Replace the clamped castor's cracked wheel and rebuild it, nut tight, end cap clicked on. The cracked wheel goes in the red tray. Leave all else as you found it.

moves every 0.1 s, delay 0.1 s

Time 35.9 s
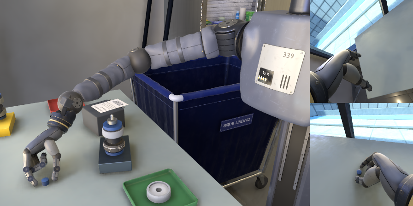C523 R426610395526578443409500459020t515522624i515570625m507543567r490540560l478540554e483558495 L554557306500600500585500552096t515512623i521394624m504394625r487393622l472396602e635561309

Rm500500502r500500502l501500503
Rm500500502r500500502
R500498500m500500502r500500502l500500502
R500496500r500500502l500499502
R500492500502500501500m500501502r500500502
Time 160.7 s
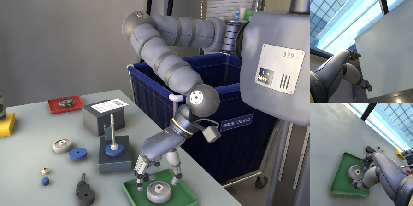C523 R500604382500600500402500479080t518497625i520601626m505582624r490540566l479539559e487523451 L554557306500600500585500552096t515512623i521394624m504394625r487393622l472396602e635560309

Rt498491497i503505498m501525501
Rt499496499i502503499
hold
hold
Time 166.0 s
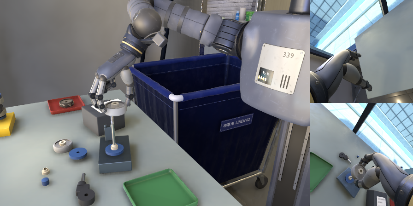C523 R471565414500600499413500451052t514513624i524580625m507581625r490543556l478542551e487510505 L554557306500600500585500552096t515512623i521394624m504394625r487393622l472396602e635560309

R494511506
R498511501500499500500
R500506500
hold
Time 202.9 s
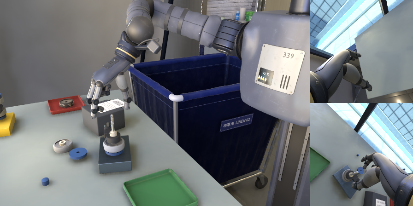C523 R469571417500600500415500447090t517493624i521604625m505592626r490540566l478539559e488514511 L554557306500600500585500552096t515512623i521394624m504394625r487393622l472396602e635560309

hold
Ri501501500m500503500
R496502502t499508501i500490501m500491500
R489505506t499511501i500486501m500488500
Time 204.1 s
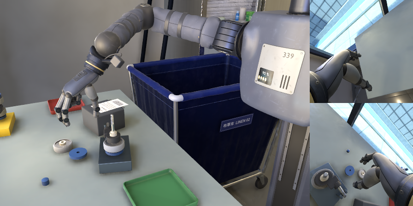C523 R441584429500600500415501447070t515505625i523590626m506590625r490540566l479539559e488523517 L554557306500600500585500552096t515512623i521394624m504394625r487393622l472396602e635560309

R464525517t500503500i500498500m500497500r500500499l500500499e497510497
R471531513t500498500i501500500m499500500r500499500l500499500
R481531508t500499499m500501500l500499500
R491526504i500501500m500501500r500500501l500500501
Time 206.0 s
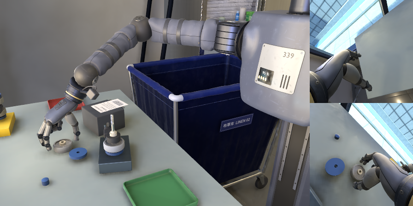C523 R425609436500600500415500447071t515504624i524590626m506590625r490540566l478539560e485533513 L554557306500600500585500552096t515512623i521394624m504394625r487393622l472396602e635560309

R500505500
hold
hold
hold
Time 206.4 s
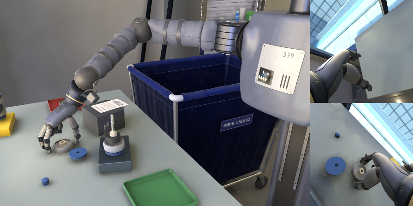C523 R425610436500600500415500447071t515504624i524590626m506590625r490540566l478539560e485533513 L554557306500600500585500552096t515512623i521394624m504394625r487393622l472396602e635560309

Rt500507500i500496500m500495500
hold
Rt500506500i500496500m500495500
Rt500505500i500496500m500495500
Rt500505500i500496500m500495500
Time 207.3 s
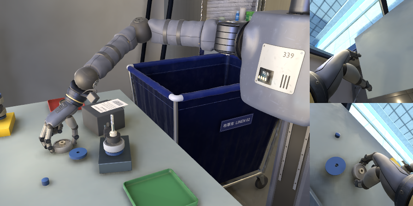C523 R425610436500600500415500447056t515510624i524581626m507582625r490540566l478539560e485533513 L554557306500600500585500552096t515512623i521394624m504394625r487393622l472396602e635560309

Rt501511499i500499499m499495499r500500498l500500498
Rt501516499i499496500m499493499r500500497l501500497
Rt501515499i499494500m500493499r500500497
R500496500t500515498i499492499m500491498r500500497l501501497
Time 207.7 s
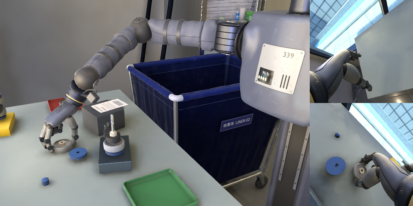C523 R425610436500600500415500447053t515514624i523581625m506581626r490540564l479539557e485533513 L554557306500600500585500552096t515512623i521394624m504394625r487393622l472396602e635560309

R500488500i500492499r500500497e501491501
R502477499r500500497l501500498
R505467498r500500497l500500498
R512461495
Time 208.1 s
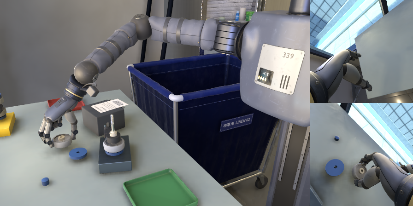C523 R426601435500600500415500447053t515513624i524581625m506581625r490540560l479540554e486529515 L554557306500600500585500552096t515512623i521394624m504394625r487393622l472396602e635560309

R522459491r500501497l500500498
R531462486
R537467483l500501498e504485504
R540470482e502484498
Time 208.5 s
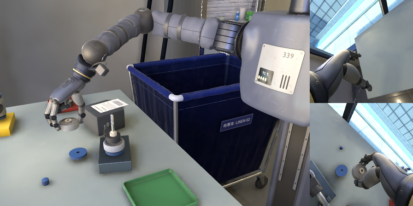C523 R438585430500600500415499447052t515513624i524581625m506581625r490541558l479540552e488523518 L554557306500600500585500552096t515512623i521394624m504394625r487393622l472396602e635560309

R540471482r499501499
R540471482
R541471482
R540472481i499493500r500501499l500501499
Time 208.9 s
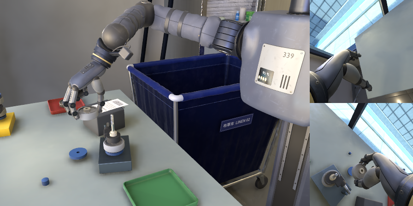C523 R455573422499600500415499447052t515513624i524581625m506581625r490541557l478541552e489517516 L554557306500600500585500552096t515512623i521394624m504394625r487393622l472396602e635560309

R538474482e499482485
R531484486e500483487
R519501492e498495491
R508511496e497503495
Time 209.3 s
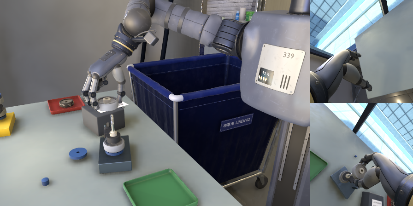C523 R468567417500600500415500447052t515513624i524581626m506581625r490542556l478542551e488512511 L554557306500600500585500552096t515512623i521394624m504394625r487393622l472396602e635560309

R502510499e498503498
R500506500
hold
hold
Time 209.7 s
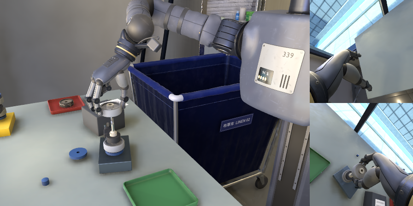C523 R469570416500600500415500447052t515513624i524581626m506581625r490542556l478542551e487513511 L554557306500600500585500552096t515512623i521394624m504394625r487393622l472396602e635560309

hold
hold
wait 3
R501505501
R502510501
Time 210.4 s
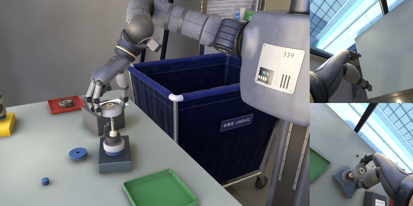C523 R469570416500600500415500447052t515513624i524581626m506581625r490542556l478542551e487513511 L554557306500600500585500552096t515512623i521394624m504394625r487393622l472396602e635560309

R502513501
R501514500
R500518500
R500522500
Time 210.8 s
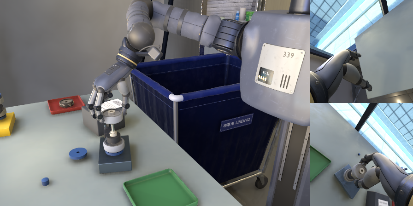C523 R469577416500600500415500447052t515513624i524581626m506581625r490542556l478542551e486516510 L554557306500600500585500552096t515512623i521394624m504394625r487393622l472396602e635560309

R500524500
R500521500e498505497
R500514500e499502497
R501507500e499502499
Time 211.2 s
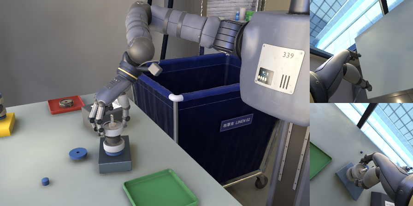C523 R469585416500600500415500447052t515513624i524581626m506581625r490542556l478542551e485519509 L554557306500600500585500552096t515512623i521394624m504394625r487393622l472396602e635560309

R501503500
hold
hold
hold
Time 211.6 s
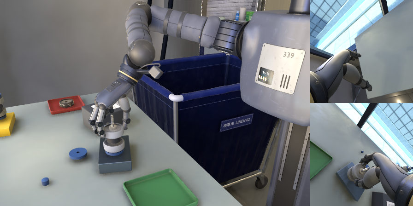C523 R469586416500600500415500447052t515513624i524581626m506581625r490542556l478542551e485519509 L554557306500600500585500552096t515512623i521394624m504394625r487393622l472396602e635560309

hold
Rt501508500i499496500m500496500
Rt500501500i500500501m500499500
Rt500499500i500502500m500501500
Rt500497500i500503500m500503500
Rt500496500i500504500m500504500
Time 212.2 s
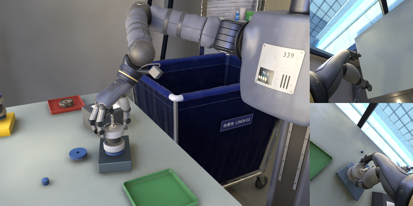C523 R469586416500600500415500447057t515511624i524583626m506583625r490542556l478542551e485519509 L554557306500600500585500552096t515512623i521394624m504394625r487393622l472396602e635560309

Rt500493500i500506500m500507500r500499502l500499501
Rm500505500r500497503l501497503
Rt500497500r500499506l501498505
Rr500500504
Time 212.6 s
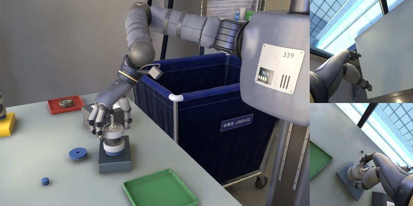C523 R469586416500600500415500447069t515505624i524588626m506589625r490540559l479539554e485519509 L554557306500600500585500552096t515512623i521394624m504394625r487393622l472396602e635560309

Rr500500503l500500502
R500494500r500500502l500500503
R500486500r500500502
R500474500r500500502l500500503
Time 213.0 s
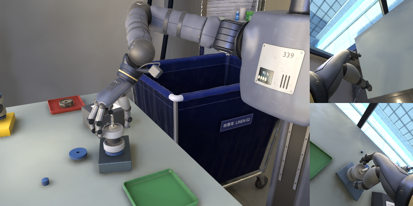C523 R469584416500600500415500447069t515505624i524589626m506589625r490540563l478539557e485519509 L554557306500600500585500552096t515512623i521394624m504394625r487393622l472396602e635560309

R500463500r500500502
R496464501500497500500r500500502l501500501
R489477503500492500500
R482495504500487500500
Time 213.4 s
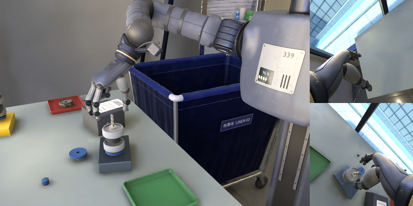C523 R467570417500600500418500442069t515505624i524589626m506589625r490540565l479539559e488515512 L554557306500600500585500552096t515512623i521394624m504394625r487393622l472396602e635560309

R478511505500483500500e503509512
R477521505500482500500
R477523505500482500500
R477523505500482500500
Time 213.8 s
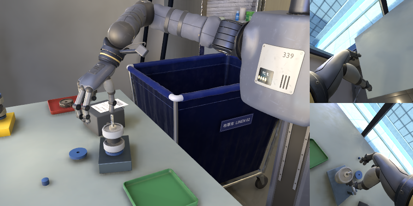C523 R459576418500600500433500426069t515505624i524589626m506589625r490540566l479539559e488518516 L554557306500600500585500552096t515512623i521394624m504394625r487393622l472396602e635560309

R477523505500481500500
R477523505500481500500
R477523505499482500500
R478525505499482501500
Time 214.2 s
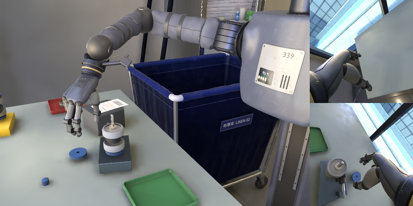C523 R448587421501600500458500409069t515505624i524589626m506589625r490540566l479539559e487526516 L554557306500600500585500552096t515512623i521394624m504394625r487393622l472396602e635560309

R480529505500483501500
R484528503500487500500
R490525502500492500500e497511493
R496518501500496501500
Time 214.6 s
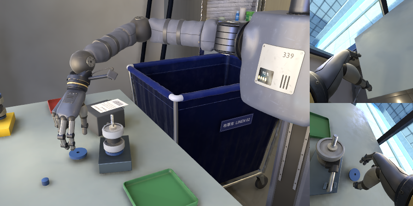C523 R441599422501600500476500403069t515505624i524589626m506589625r490540566l479539559e485533512 L554557306500600500585500552096t515512623i521394624m504394625r487393622l472396602e635560309

R499510501
R500504500
R500502500
hold
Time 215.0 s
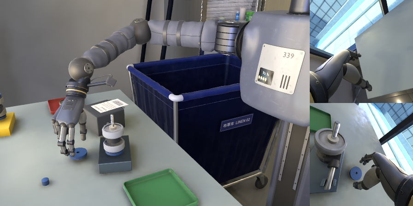C523 R441602422500600500477500403069t515505624i524589626m506589625r490540566l479539559e484534511 L554557306500600500585500552096t515512623i521394624m504394625r487393622l472396602e635560309

hold
hold
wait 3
R501506500t500502500i500502500m500499500
R501512501t501507501i500499500m500497500r500500499
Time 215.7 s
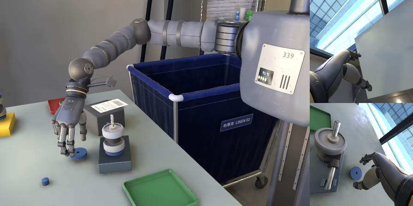C523 R441602422500600500477500403069t515505624i524589626m506589625r490540566l479539559e484535511 L554557306500600500585500552096t515512623i521394624m504394625r487393622l472396602e635560309

R500514501t500502500r500500501
R500512500i500497500
R500508500t500502500i500501500m500498500r500500501
R500504500t500509500i500498500m500496500r500500498l500500498
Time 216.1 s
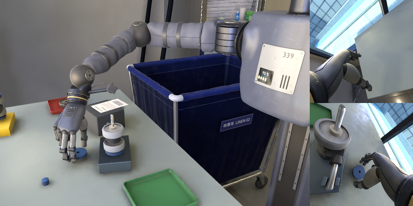C523 R441607422500600500477500403064t515508624i524587626m506586625r490540566l479539559e484537511 L554557306500600500585500552096t515512623i521394624m504394625r487393622l472396602e635560309

R500502500t500499500i500499500m500501500r500500499l500500501
Rm500502500r500500501l500500501
Rr500500501
hold
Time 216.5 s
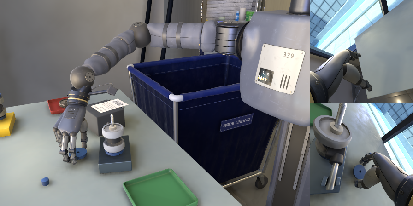C523 R441608422500600500477500403064t515508624i524587626m506586625r490540566l479539560e484537511 L554557306500600500585500552096t515512623i521394624m504394625r487393622l472396602e635560309

Rt500504500i500498500m500496500
Ri500497500m500495500
Rt500505500m500495500
Rt500504500i500497500m500495500
Rt500504500i500496500m500495500
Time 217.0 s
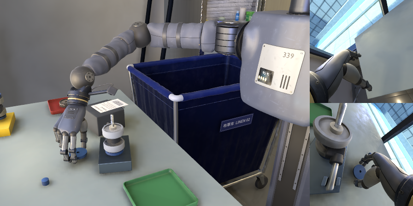C523 R441608422500600500477500403054t515513625i524583626m506581626r490540566l479539560e484537511 L554557306500600500585500552096t515512623i521394624m504394625r487393622l472396602e635560309

Rt500504500m500495500
Rt500504500i500496500m500494500
Rt500504500i500495500m500495500
Rt500499500i500494500m500500499
Ri500494500
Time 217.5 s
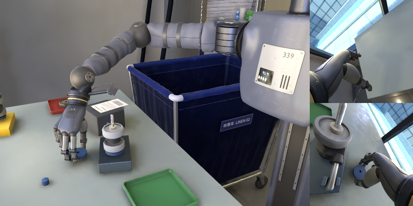C523 R441608422500600500477500403046t515515625i524577626m506576626r490540566l479539560e484537511 L554557306500600500585500552096t515512623i521394624m504394625r487393622l472396602e635560309

Rt500501499i500499499m500498499
Rt501507499i500498499m500496500r500500499l500500499
Rt501512498i500497499m500494499r500500497l500500497
Rt501514499i499494500m500494499l501500497
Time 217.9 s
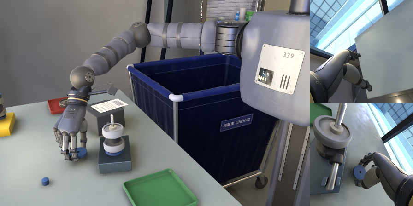C523 R441608422500600500477500403045t515515624i524575625m506575625r490540566l479539559e484537511 L554557306500600500585500552096t515512623i521394624m504394625r487393622l472396602e635560309

R500499500t500512499r500500497
R500492500i499494499m500493498r500500497l501501497
R500484500r500500497
R501474500r500500497l500500498
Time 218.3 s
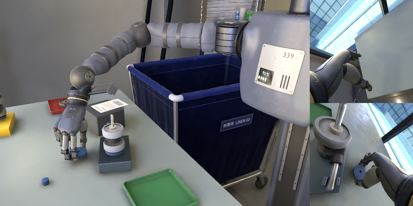C523 R441606422500600500477500403044t515516624i524575626m506575625r490540562l479540555e484536511 L554557306500600500585500552096t515512623i521394624m504394625r487393622l472396602e635560309

R503465499500502500500t501512498r500500497l500500498e502482504
R509458498500507500500
R514455497500511500500r500501498l500501498
R519460496500515500500
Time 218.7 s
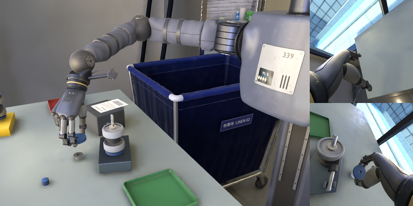C523 R443591422500600500471500404044t515516624i524575625m506574625r491540558l479540553e486528515 L554557306500600500585500552096t515512623i521394624m504394625r487393622l472396602e635560309

R521466496500517500500
R523474495500518499500r499501499l500501499
R522478495500518499500
R522481495501518499500e503482499
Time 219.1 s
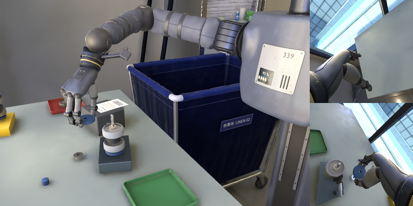C523 R452577420500600500448500414044t515516624i524575625m506574625r490541557l478541552e488520517 L554557306500600500585500552096t515512623i521394624m504394625r487393622l472396602e635560309

R523483495501518500500r500501499
R523484495500518500500
R522484495500518500500
R520487495500518500500
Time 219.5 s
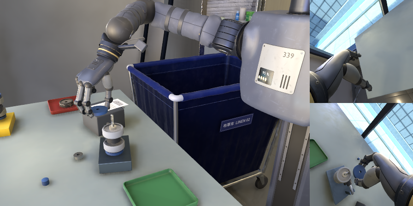C523 R461571418500600500430500428044t515516624i524575625m506574625r490542556l478542551e489515516 L554557306500600500585500552096t515512623i521394624m504394625r487393622l472396602e635560309

R519492495500516500500
R513502497500511499500
R507510498500505499500
R503512500e499500496
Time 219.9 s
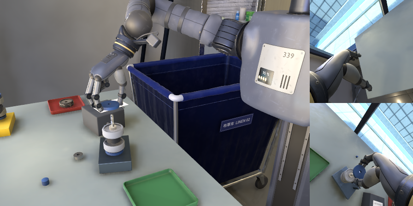C523 R469568416500600500416500446044t515516624i524575625m506574625r490542556l478542551e488512511 L554557306500600500585500552096t515512623i521394624m504394625r487393622l472396602e635560309

R501508500
R500502500500500500500
hold
R500500500
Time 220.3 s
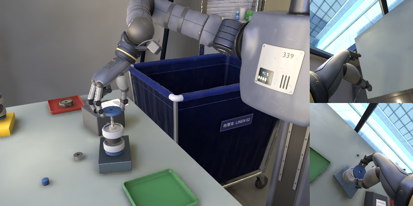C523 R469571416500600500415500447044t515516624i524575625m506574625r490542556l478542551e488511510 L554557306500600500585500552096t515512623i521394624m504394625r487393622l472396602e635560309

hold
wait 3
R500503500
R500506500
R501507500
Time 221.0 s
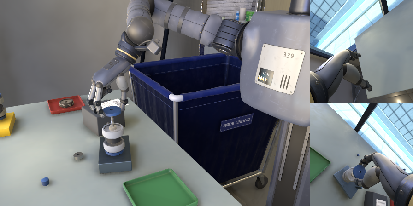C523 R469571416500600500415500447044t515516624i524575625m506574625r490542556l478542551e488512510 L554557306500600500585500552096t515512623i521394624m504394625r487393622l472396602e635560309

R501505500
hold
hold
hold
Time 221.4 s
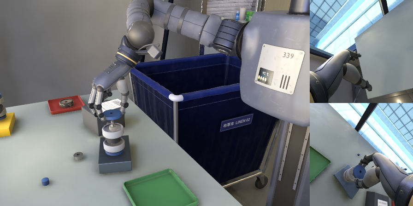C523 R469574416500600500415500447044t515516624i524575625m506574625r490542556l478542551e487513510 L554557306500600500585500552096t515512623i521394624m504394625r487393622l472396602e635560309

R500507500
R500515500
R500518500
R500515500
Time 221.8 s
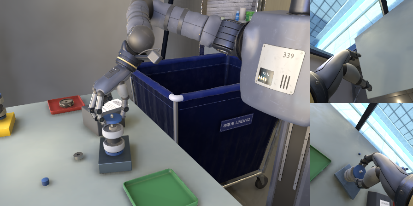C523 R469579416500600500415500447044t515516624i524575625m506574625r490542556l478542551e487515509 L554557306500600500585500552096t515512623i521394624m504394625r487393622l472396602e635560309

R500510500
R500506500
hold
hold
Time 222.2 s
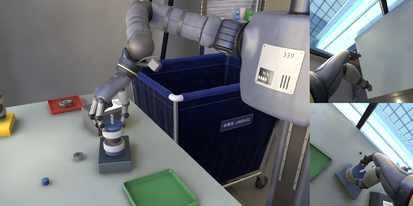C523 R469582416500600500415500447044t515516624i524574625m506574625r490542556l478542551e486516509 L554557306500600500585500552096t515512623i521394624m504394625r487393622l472396602e635560309

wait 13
Rt501509499i500497500m500495499
Rt500503500i500499500m500499500
Rt500499500i500501500m500501500
Rt500498500i500502500m500502500
Rt500497500i500503500m500503500
Rt500496500i500505500m500506500
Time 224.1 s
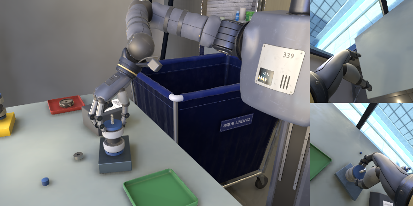C523 R469582416500600500415500447047t515514624i524576625m506576625r490542556l478542551e486516509 L554557306500600500585500552096t515512623i521394624m504394625r487393622l472396602e635560309

Rt500495500i500508500m500510500r500498503l500498504
Rm500509500r500498506l500499503
Rt500498500m500504500r500499505l501498506
Rr500500503l501499504
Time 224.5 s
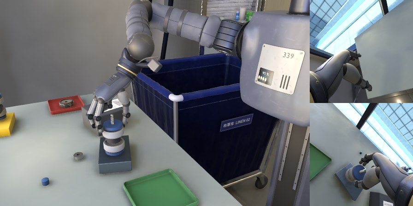C523 R469582416500600500415500447061t515509624i524584625m506586625r490540561l478540555e486516509 L554557306500600500585500552096t515512623i521394624m504394625r487393622l472396602e635560309

R500497500r500500502l501499504
R500489501r500500502l500500502
R500479501r500500502l500500502e504489503
R499468501500498500500r500500502e506485505
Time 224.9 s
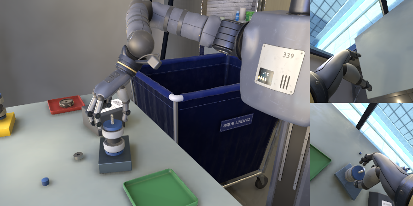C523 R469579416500600500415500447062t515508624i524584625m506585625r490540564l479539559e486516509 L554557306500600500585500552096t515512623i521394624m504394625r487393622l472396602e635560309

R495465501500495500500r500500502
R487482502500490500500
R480502504500484500500
R476513506500482499500
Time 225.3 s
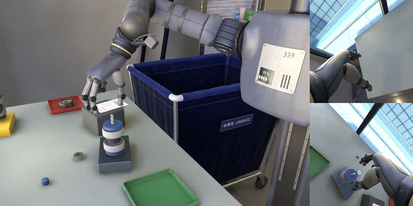C523 R465569417500600500422500438062t515508624i524584625m506585625r490540566l479539560e489512512 L554557306500600500585500552096t515512623i521394624m504394625r487393622l472396602e635560309

R476515506500481500500
R478515505500481500500
R478516505499481500500
R477518505499482501500
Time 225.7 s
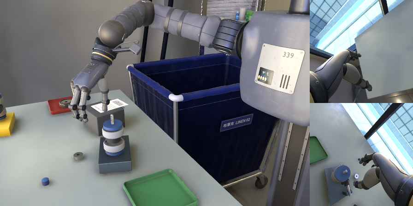C523 R454576419501600500445501417062t515508624i524584625m506585625r490540566l479539560e488519517 L554557306500600500585500552096t515512623i521394624m504394625r487393622l472396602e635560309

R477521505500482501500
R477527505500481500500e495514494
R479533505500481500500
R482540504500485501500
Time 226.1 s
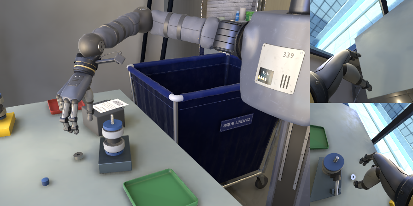C523 R446585421501600500466500406062t515508624i524584625m506585625r490540566l479539560e487524515 L554557306500600500585500552096t515512623i521394624m504394625r487393622l472396602e635560309

R487541503500489501500
R493534502500494500500
R498524501500497500500
R500513500
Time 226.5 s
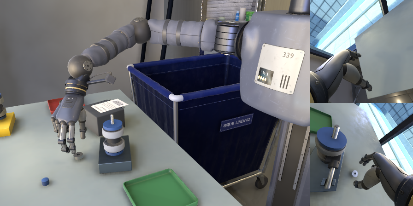C523 R441602422501600500479500402062t515508624i524584625m506585625r490540566l479539560e484534511 L554557306500600500585500552096t515512623i521394624m504394625r487393622l472396602e635560309

R500507500
hold
hold
hold
